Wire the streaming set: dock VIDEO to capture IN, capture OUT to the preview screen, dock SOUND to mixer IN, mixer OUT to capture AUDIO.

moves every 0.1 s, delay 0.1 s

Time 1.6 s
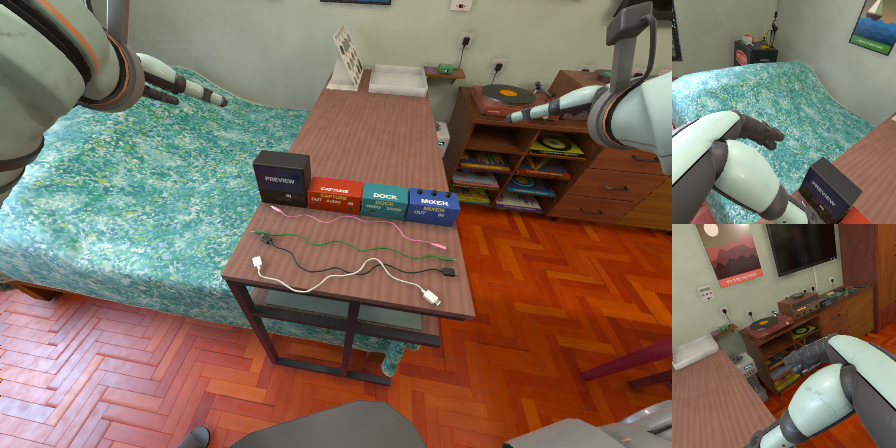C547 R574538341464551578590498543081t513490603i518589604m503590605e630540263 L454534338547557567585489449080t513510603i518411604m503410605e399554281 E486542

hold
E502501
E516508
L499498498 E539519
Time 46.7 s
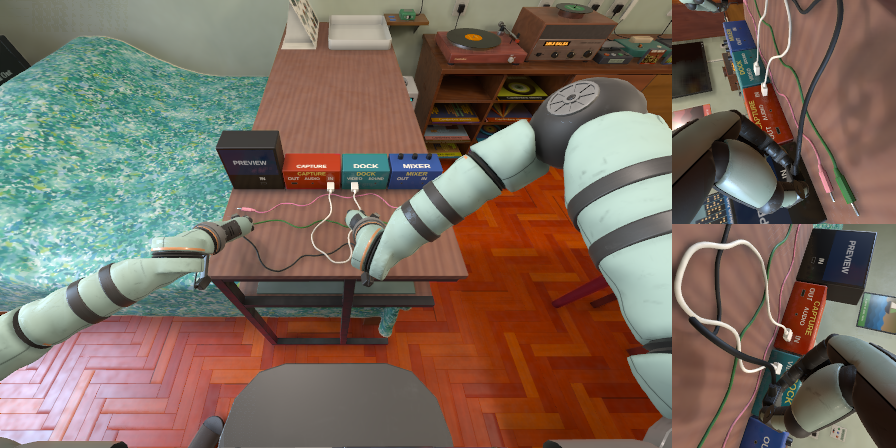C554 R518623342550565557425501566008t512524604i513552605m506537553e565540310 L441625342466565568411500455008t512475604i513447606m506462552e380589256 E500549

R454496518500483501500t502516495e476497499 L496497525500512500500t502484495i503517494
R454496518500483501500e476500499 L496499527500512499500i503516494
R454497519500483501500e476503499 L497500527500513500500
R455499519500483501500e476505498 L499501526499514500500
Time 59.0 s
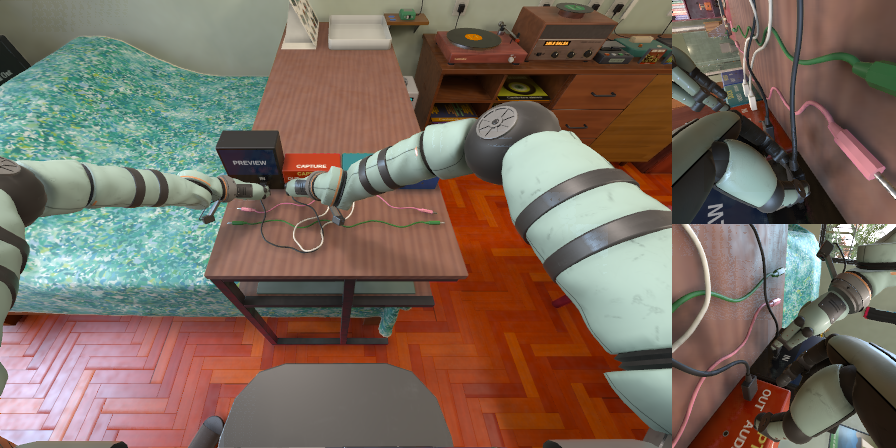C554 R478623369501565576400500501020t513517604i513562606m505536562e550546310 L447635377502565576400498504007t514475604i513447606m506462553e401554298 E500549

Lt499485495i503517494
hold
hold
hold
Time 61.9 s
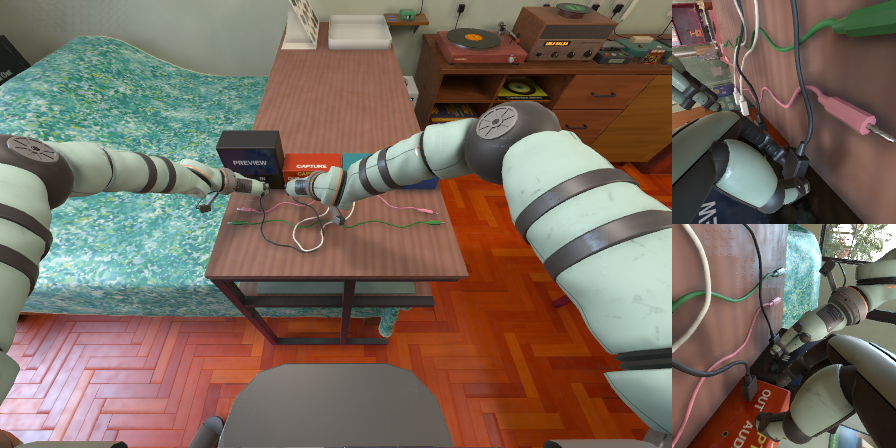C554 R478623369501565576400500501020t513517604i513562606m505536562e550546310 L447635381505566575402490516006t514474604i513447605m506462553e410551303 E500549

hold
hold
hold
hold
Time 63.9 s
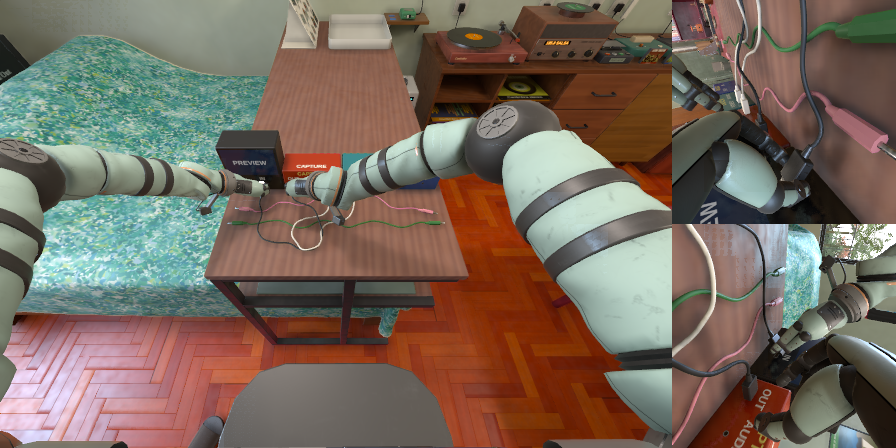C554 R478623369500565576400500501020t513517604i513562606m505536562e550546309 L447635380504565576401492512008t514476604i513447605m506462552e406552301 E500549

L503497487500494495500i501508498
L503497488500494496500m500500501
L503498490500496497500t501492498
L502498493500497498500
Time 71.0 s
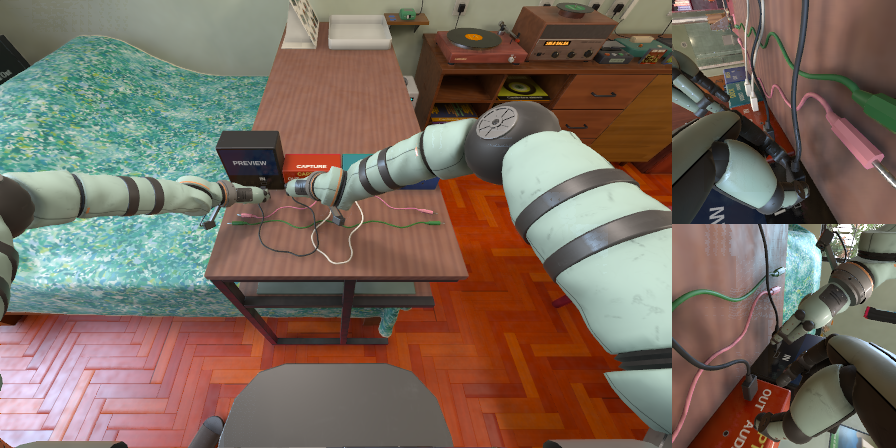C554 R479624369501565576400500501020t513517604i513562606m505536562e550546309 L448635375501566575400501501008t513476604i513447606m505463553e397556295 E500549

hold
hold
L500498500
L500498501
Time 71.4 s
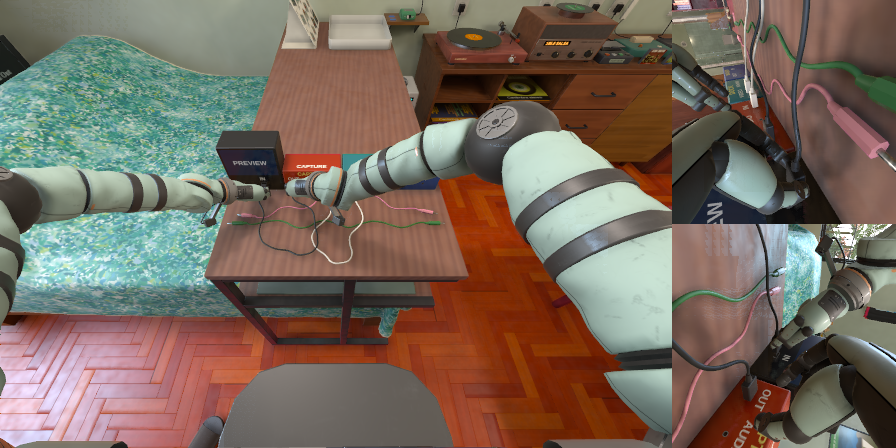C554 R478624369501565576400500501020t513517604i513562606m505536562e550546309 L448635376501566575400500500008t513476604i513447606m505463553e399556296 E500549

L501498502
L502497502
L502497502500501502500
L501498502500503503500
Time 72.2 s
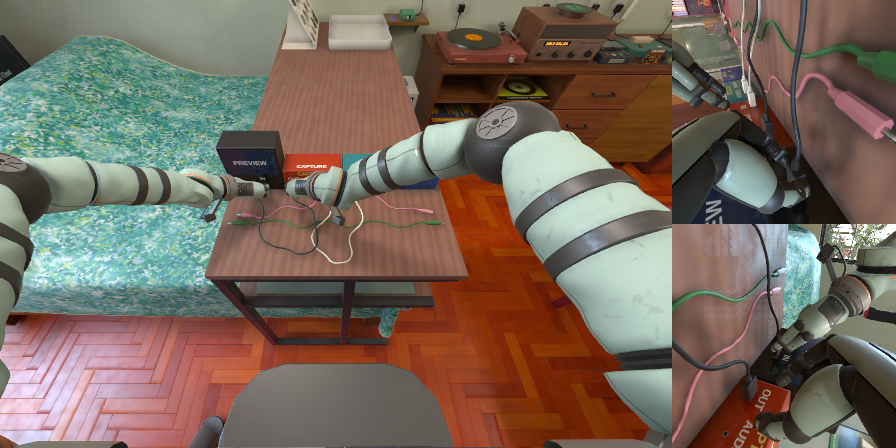C554 R478624369501565576400500501020t513517604i513562606m505536562e550546309 L448635379501566575400498503008t514476604i513447606m505463553e403554299 E500549

L500499500t500482494i503518494
L500499502500502501500t501474489i504525488
L501499504500504503500t501473489i504526488
L501498506500505504500
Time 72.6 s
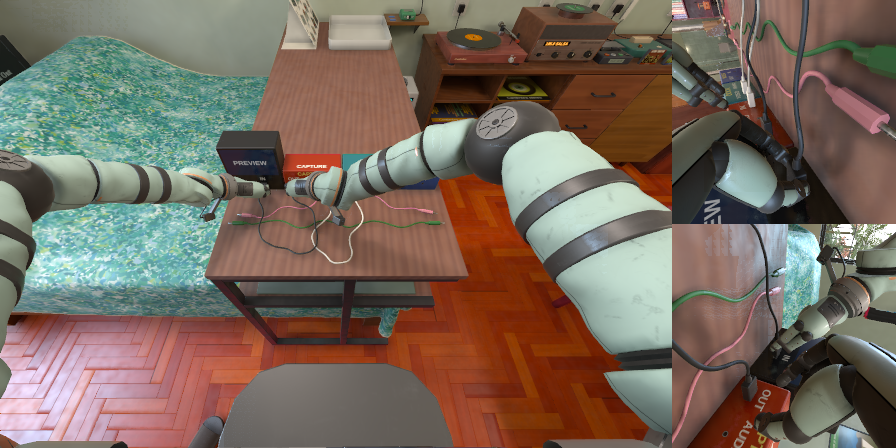C554 R479623369501565576400500501020t513517604i513562606m505536562e551546310 L447635379502566575400496506006t514475604i515448606m505463553e405553300 E500549

L500499507500505504500t501474489i503526488
L500499508501506504500
L500499509501505504500
hold
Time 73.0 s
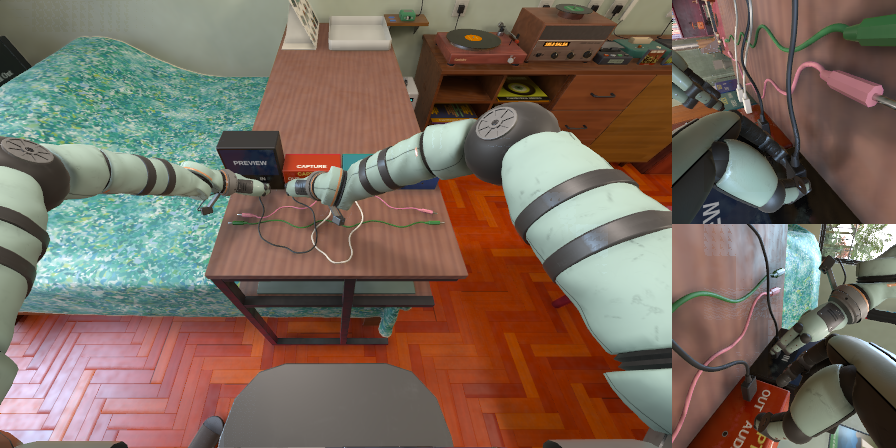C554 R478623370501565576400500501020t513517604i513562606m505536562e550546310 L447635381505566575401491514005t517473604i513447606m505463553e408551303 E500549

L499500506500501501500t499476490i505528487
hold
hold
L500500502500496498500
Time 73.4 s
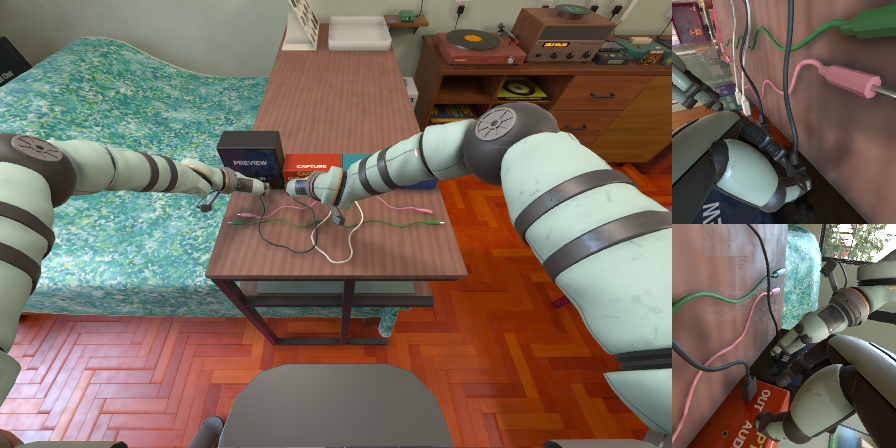C554 R478623370500565576400500501020t513517604i513562606m505536562e550546311 L447635382505566575402490516005t518473603i513447606m505463553e410551304 E500549

L501500498501492495500
L502500496501492495500
L502499494500494496500
hold
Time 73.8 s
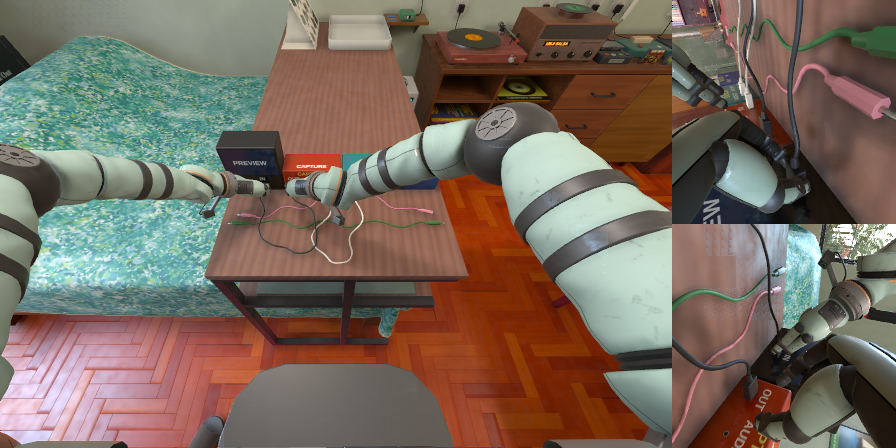C554 R479624369501565576400500501020t513517604i513562606m505536562e550546309 L448635380502566575400496506006t515474604i513447606m505463553e406552301 E500549

L502498496500499499500
Lt503478491i505525489
Lt504476490i505526488
Rt500503500i500496500 L501498497t503480493i504521492
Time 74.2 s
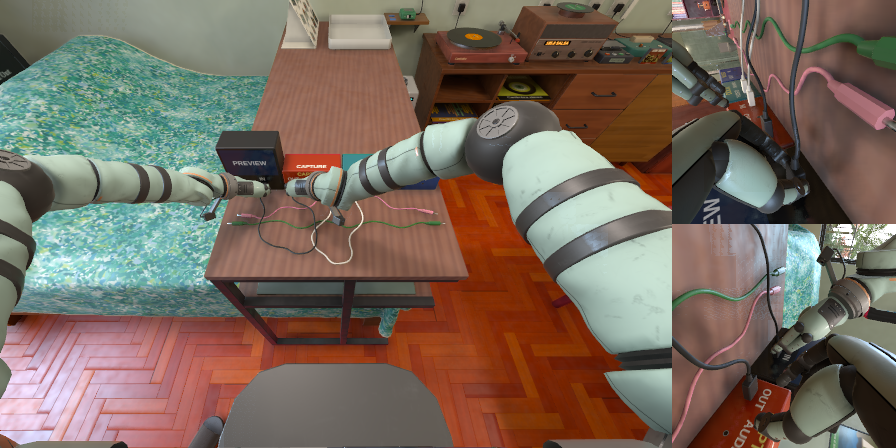C554 R479624369501565576400500501020t513517604i513562606m505536562e550546309 L448635379501566575400497504006t514474604i513447606m505463553e403553299 E500549

R505497497500502500500t500505500i500495500 L501498498t500493498i501508498
R511496496500505500500t500501500i500498500 L501498499t499500500i499500500
R516495496500509500500t500506499i500494498m500500499 L501499499t499501500i498499500
R520495496500511500500t500501500i500499500m500501500 Lt499502500i499498500
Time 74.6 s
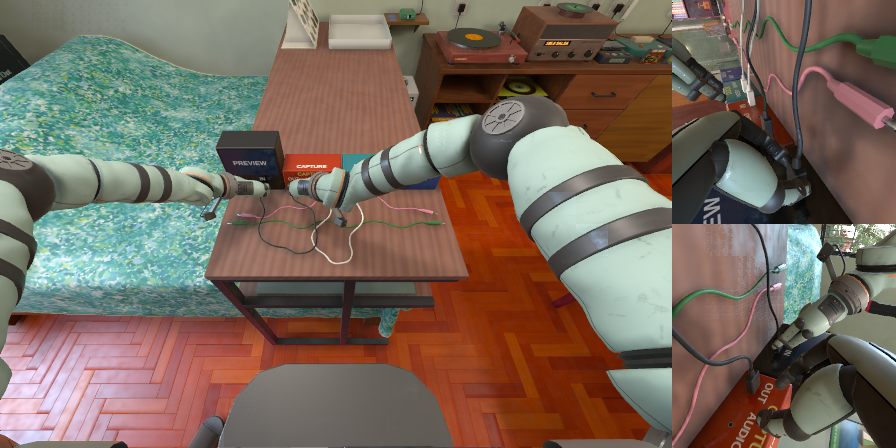C554 R482623368505565576400500506015t513520604i513558606m505536562e551544309 L448635379502566575400497504008t515476604i513446606m505463553e404553299 E500549

R525494495500514500500t500504499i500495499 Lt499502499i499498499
R529493494500516500500t501508498i501491498m500500498e505487500 L501497499t499505500i499495499m500500501
R532493493501518499500t501514496i502484495m500500497 L501491496t499507500i500493499m500501505
R533493493501519499500t499498501i499504501m500500501 L501484493500499500500t499500501i500499500m500500505
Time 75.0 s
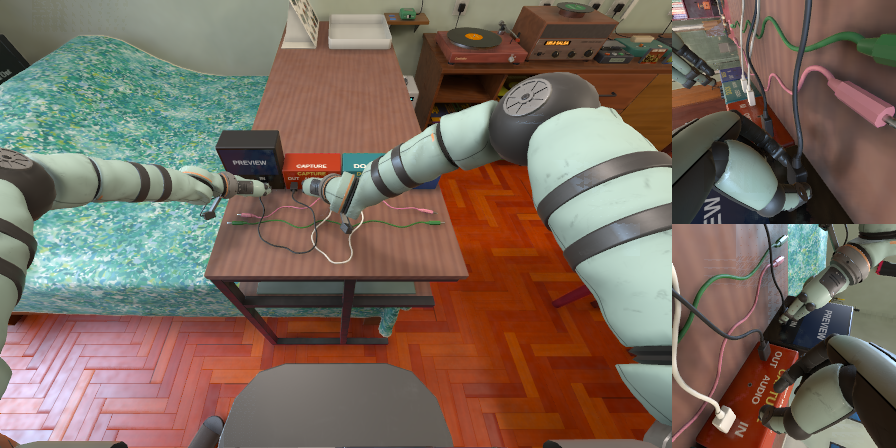C554 R493621366521565573404500528005t513526603i514550604m505537561e554538309 L448634379502566575400497504014t514479604i512442605m505463553e404553299 E500549

R533493493500519500500m500500502 L499483490501496500500t499498500i500502500m500500505
R533494493500519500500t499491503m500500502e507493499 L500486488501493500500i500504500m500500505
R529496494500517499500 L502492488500490500500
R524497495500514499500 L502495490500487500500t500499500
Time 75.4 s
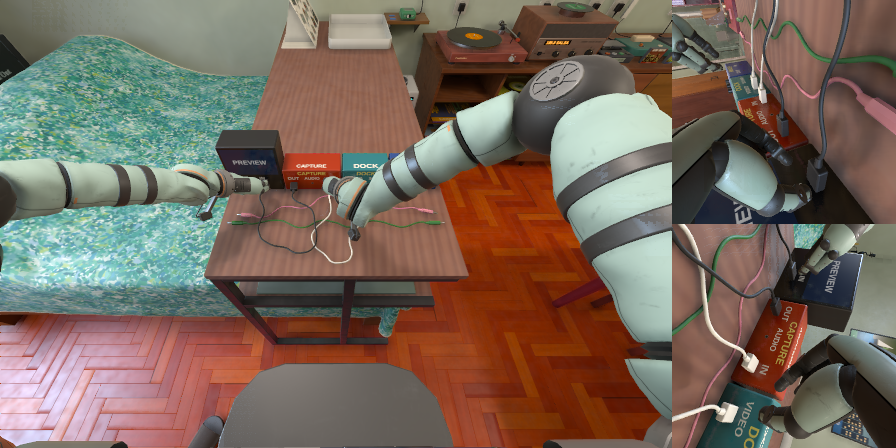C554 R508618363540565565415500553011t512523604i513556605m505537562e559535309 L447628376495565576400497496013t513479604i513442605m506463560e396552295 E500549

R522498496500513500500 L499496492500485500500m500500502
R525498495501515500500 L496495492501481500500
R531499494501517500500e504500500 L496496489502477500500
R535500494500518500500 L495497488502474500500
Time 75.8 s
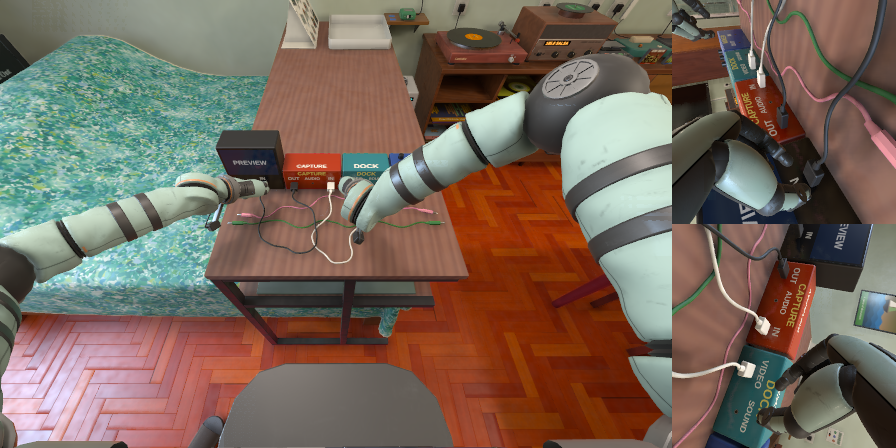C554 R519618361553564555429500570012t512522605i513556605m505537562e562534309 L446628372477566571404497472012t513478604i513443605m506464562e389575281 E500549

R535501494500518499500 L496498487502473500500
R535502494500518499500 L497498487502473500500
R535504494500517500500 L497498488502473500500e527536491
R535505494500517500500 L498498488502473500500e531533494
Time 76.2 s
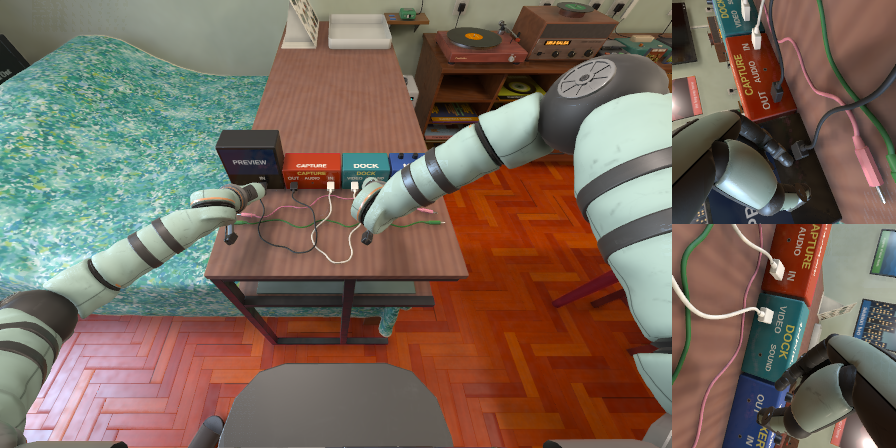C554 R535619359566564538450500587012t512522605i513556605m505537562e565535309 L442627366451565558423498437012t513478604i513443605m506463562e394593274 E500549

R535505494500517500500 L498498487501473500500
R535506494500517500500e505505500 L498498487501473501500
R534508494500517499500 L498499488501474501500
R532507494500516499500 L498499488501474500500
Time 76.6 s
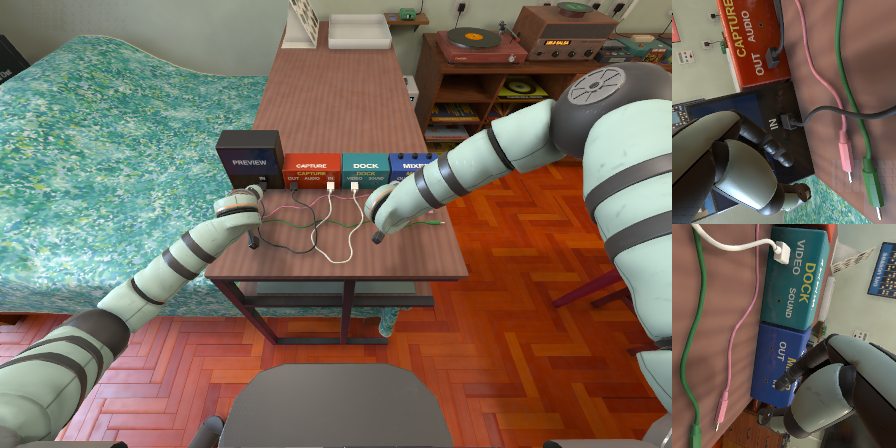C554 R550623356574565520473500596012t512522605i513556605m505537562e569536309 L439627360432565534454499411012t513478604i513443605m506463562e407606271 E500549

R530507495500514500500 L498499489501475500500
R526506495500512500500e511510499 L499498490501478501500
R521504496500510500500e514512498 L500498492501481501500
R516503497500508500500e512510498 L500498494501486501500
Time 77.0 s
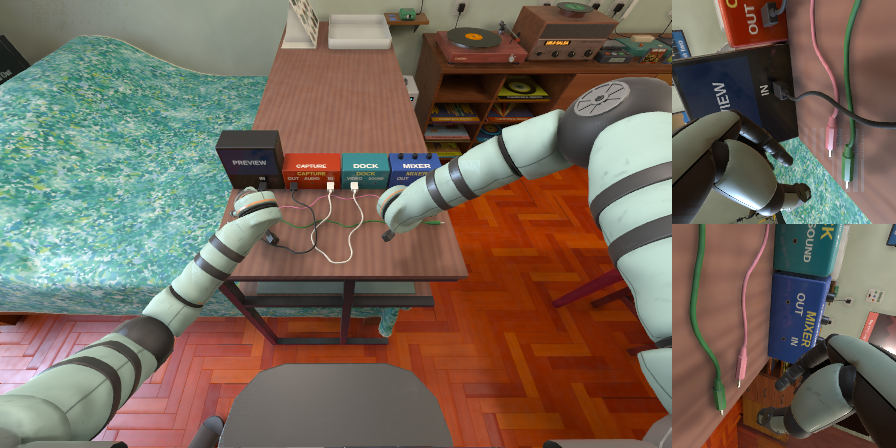C554 R562626353576564505494500600012t512522605i513556605m505537562e574539308 L436628354424565509488499401012t513478604i513443605m506463562e421613270 E500549

R512502497500506500500 L500498496501491500500
R506500498 L500498497
L500498499500499500500
L500499499
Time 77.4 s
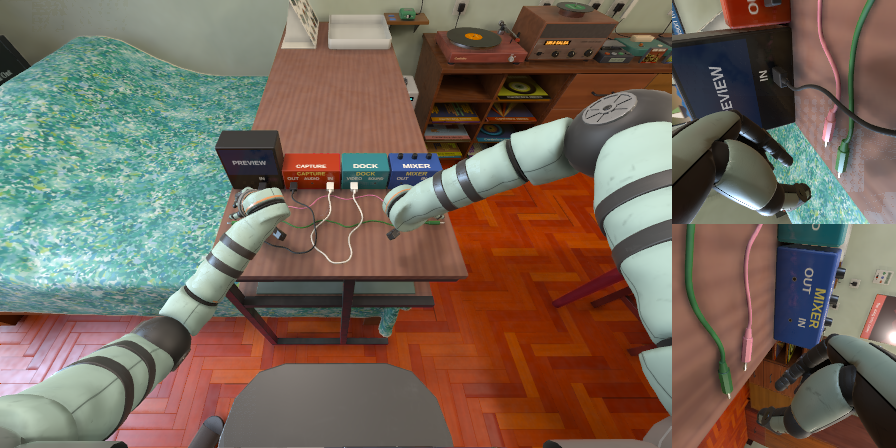C554 R566628352576565499501500600012t512522605i513556605m505537562e577542307 L436628353424565500499500400012t513478604i513443605m506463562e428614270 E500549

hold
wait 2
L500498500
R499499499
hold
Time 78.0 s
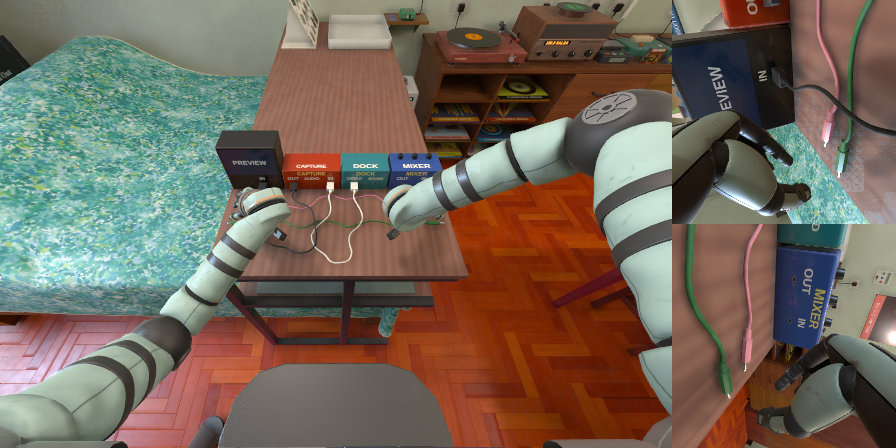C554 R566628352576564499501500600012t512522605i513556605m505537562e577542307 L436628353424564500499500400012t513478604i513443605m506463562e428614270 E500549

hold
hold
R500506499 L499506499
R500513499 L499514498
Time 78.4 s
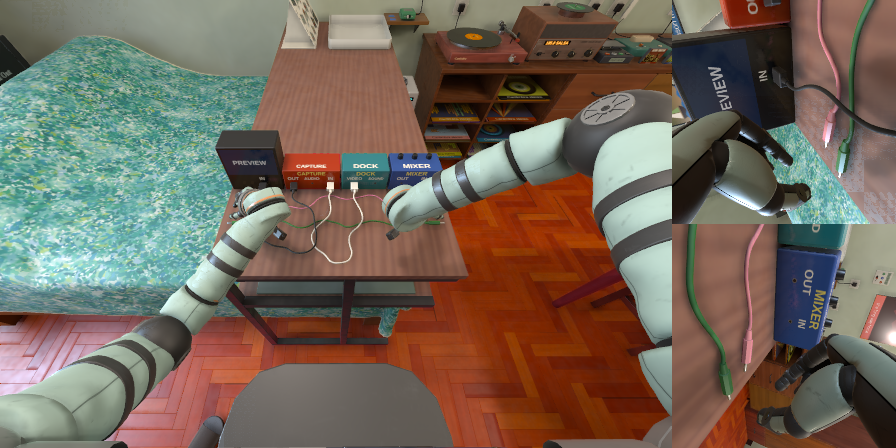C554 R566628353576564499500500600012t512522605i513556605m505537562e577542308 L436628353424564500499500400012t513478604i513443605m506463562e428614270 E500549

R500517499 L500517498
R499517499500499500500 L500516499
R500515499 L500515499
R500512499 L500512499
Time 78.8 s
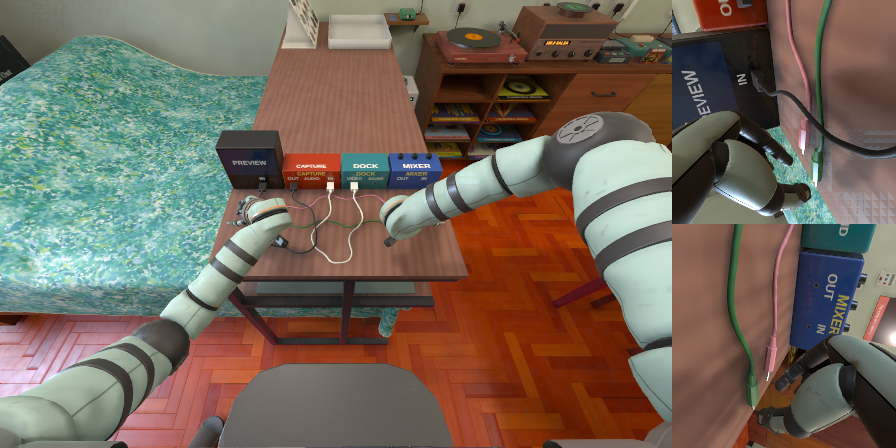C554 R566636353577564500500501600012t512522605i513556605m505537562e575548308 L436636353423564500499500400012t513478604i513443605m506463562e427615269 E500549

R500510499 L500510499
R500508499 L500508499
L500504499e497498503
hold
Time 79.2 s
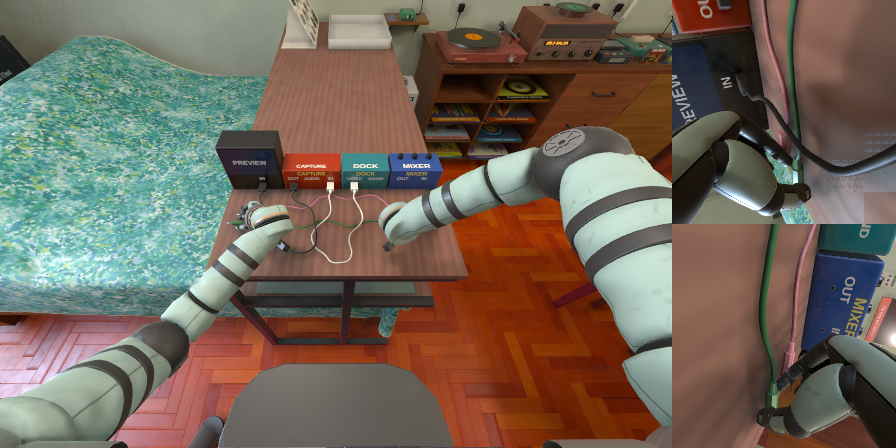C554 R566641353577564500500501600012t512522605i513556605m505537562e574553308 L436640353423564500499500400011t513478604i512444605m506463562e427615269 E500549

hold
Rt500505500i500497500 Lt500498500i500502500
Rt500507500i500495500 Lt500496500i501504500
Ri500494500 Lt500496500
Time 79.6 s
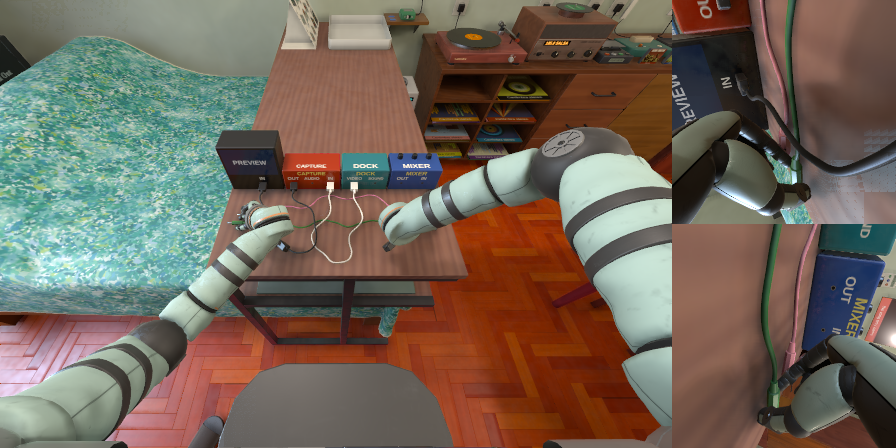C554 R566641353576564500500500600010t512524605i513555605m505537562e574553308 L436640353423564501499500400010t513477604i513445605m506463562e426615269 E500549

R500499499t501506500i501494500 Lt500496500i501504500
Rt501506500i501494500 Lt500496500i501503500
Rt500506500i501493500 Lt500496500i500503500
Rt500503499i500496499 Lt500496500i500504500
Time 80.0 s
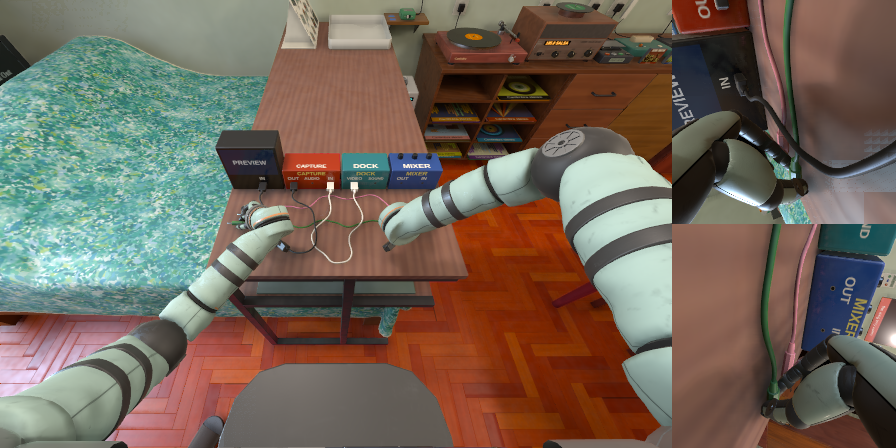C554 R566640353577564500500500600002t512530605i513551606m505537562e574553308 L436641353424564500499500400003t513473604i513449605m506463562e426615269 E500549

Rt501506497i502492497m500500499 Lt500495500i500504500
Rt501510496i502489495m500500497 Lt500497499i500502499
Rt501511496i502488496 Lt501493497i501506497m500500498
Rm500500497 Lt501493497i501507497m500500497
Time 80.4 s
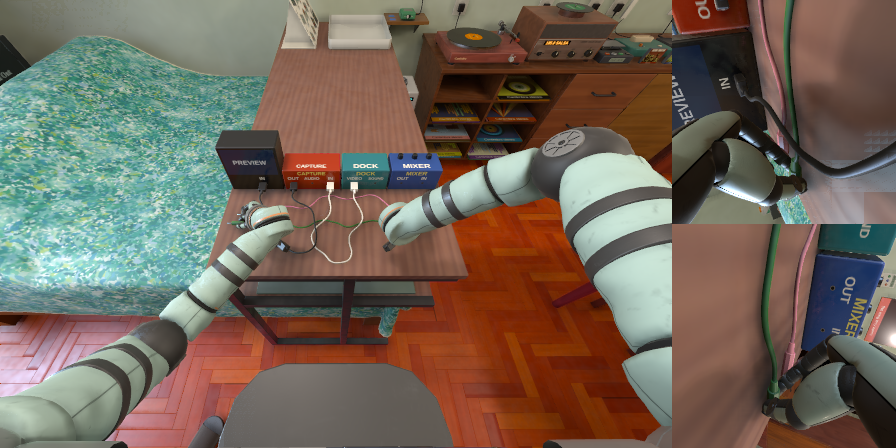C554 R566640353577564500500500600000t513531605i513550606m505537560e574553308 L436641353424564500499500400001t513471605i513450606m506463563e426615269 E500549

Rm500500497 Lt501496499i501504499
Lt500498499m500500497
Rm500500497 Lm500500497
Li500503499
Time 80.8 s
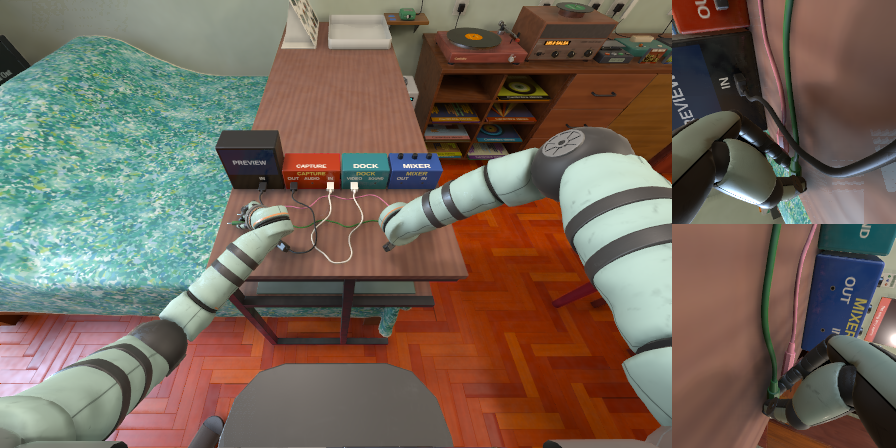C554 R566640353577564500500500600000t512531604i513550606m505537557e574553308 L436641353424564500499500400001t513471604i513451605m506463559e426615269 E500549

R500498499 L500497499t500496499
R500493497m500500498 L500490497
R500487495t501509497i501490496m500500498 L501482493
R499482489500498500500t501506499i501493498 L503476482500503500500
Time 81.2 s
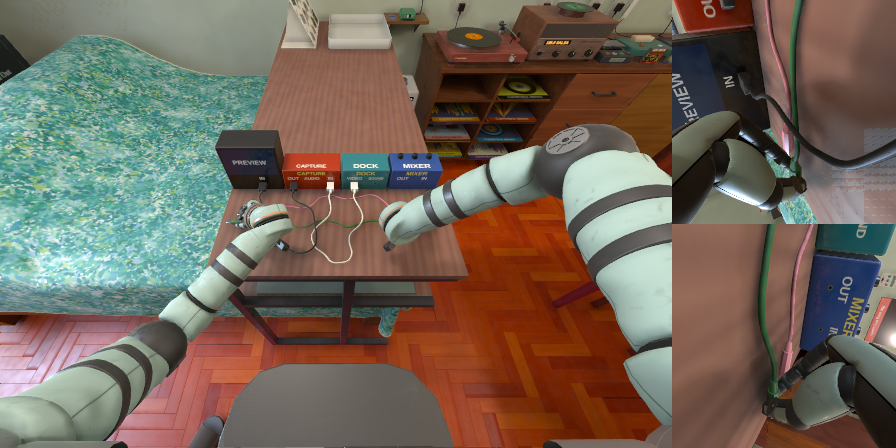C554 R566639352576564500500500600000t512531605i513549606m505537555e575552308 L436638352424565500499500400001t513471604i513451605m506463557e426615268 E500549

R497478483500496500500t501505499i501494498m500500501 L505473471500507500500
R496477474500494500500t501506498e507478498 L506475461500509500500i501505499
R495478468500492500500t501508498i501493498e504478498 L506479454500510501500t501495499i501506498m500500499
R495482464500492499500t501509497i501492497e508486497 L506484451500510501500t501494499m500500498e485508465
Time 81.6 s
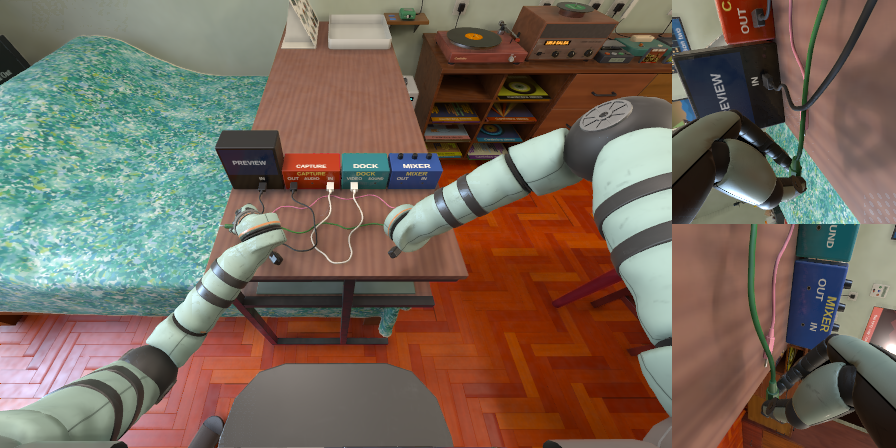C554 R564630344576565506492500600001t513530605i513549606m505537555e578544307 L438628339425565509488500401001t513471604i513451605m506463557e424619260 E500549

R495487461500492499500t501509497i501491497m500500499e514498496 L508489451500510501500t501493498i501507498e485506465
R495490460500492500500t501510497i502490497e511502497 L515490453500511501500t500491497m500500498e490505468
R496492460500492500500t501511496i502489496m500501498e505502498 L525490459500513500500i501508497m500500498e497504476
R497491461500491500500e510506497 L537491474500515500500i501509497e504503493
